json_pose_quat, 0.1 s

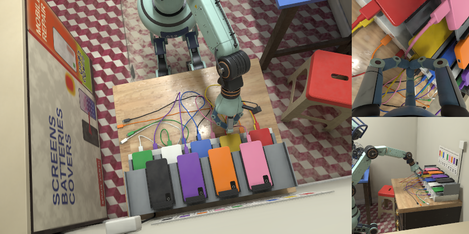R 652 103 84, 52 -11 -85, 31 -90 30, 1, tips 0 -11 133, 7 2 131, -6 3 133. Base. Camera 867 -41 1054, -28 -2 -96, 17 98 -7
{"arm": {"position": [0.652, 0.103, 0.084], "rotation": [0.108, 0.942, 0.191, 0.254], "gripper": 0.001, "thumb": [0.000, -0.011, 0.133], "index": [0.007, 0.002, 0.131], "middle": [-0.006, 0.003, 0.133]}, "base": [0.000, 0.000, 0.000]}

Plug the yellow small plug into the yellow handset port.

{"arm": {"position": [0.654, 0.103, 0.084], "rotation": [0.109, 0.942, 0.191, 0.255], "gripper": 0.005, "thumb": [0.000, -0.014, 0.132], "index": [0.012, 0.006, 0.131], "middle": [-0.011, 0.006, 0.131]}}
